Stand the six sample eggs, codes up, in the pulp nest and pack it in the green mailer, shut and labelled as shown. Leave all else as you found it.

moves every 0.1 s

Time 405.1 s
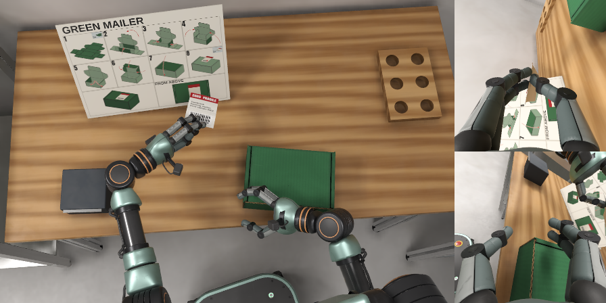C573 R514805301417550524495450587058t500462645i512537647m488537647e588776212 L484790353577515562497598480000t500506645i512495647m488492646e460774240

B474471506
B467464507
B462457508
B459454509
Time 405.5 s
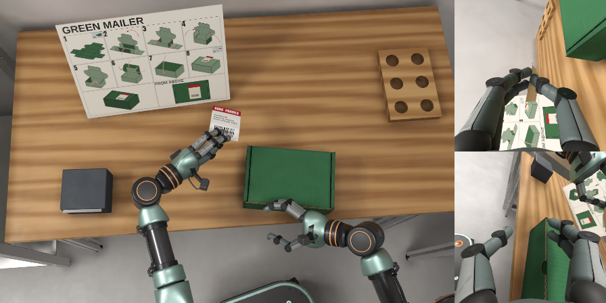C573 R529804293416550523493450586058t500462645i512537647m488537647e606776205 L498790344575516564497598480000t500506645i512495647m488492646e477774231

B456450510
B454449510
B454448510
B455450510
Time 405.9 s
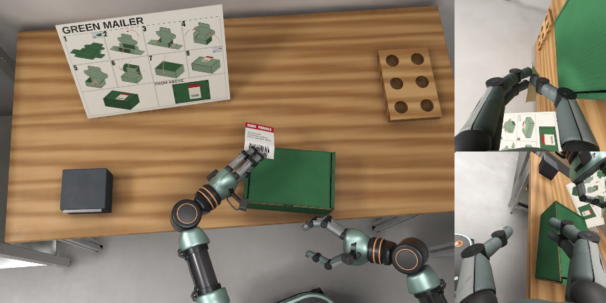C573 R556804281416550520491450586058t500462645i512537647m488537647e631776196 L523790331573516566497598480000t500506645i512495647m488492646e502774218

B457451510
B459455509
B465461508
B470467506
